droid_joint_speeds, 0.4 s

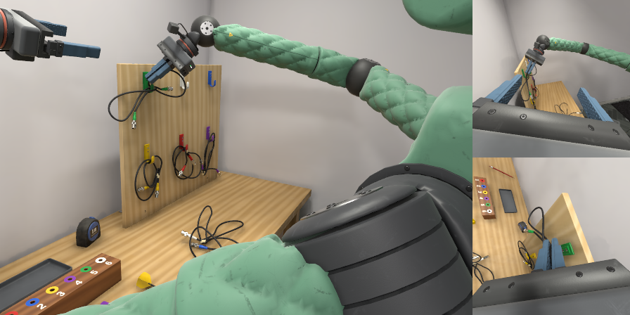R joints 107 38 -88 90 -69 53 -62, 903 -32 453, 35 66 -66, 79 17 59, 4. L joints 54 40 -8 110 -65 70 -40, 709 245 537, 18 -98 -7, -94 -15 -31, 110. Torso joints 584. Base. Camera -21 514 522, 69 -67 -27, -69 -72 5

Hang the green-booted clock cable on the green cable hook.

[-0.06, 0.16, -0.04, 0.32, -0.52, -0.56, 0.08, 1.00, 0.00, 0.00, 0.00, 0.00, 0.00, 0.00, 0.00, 0.00, 0.000, 0.000, 0.000, 0.000]
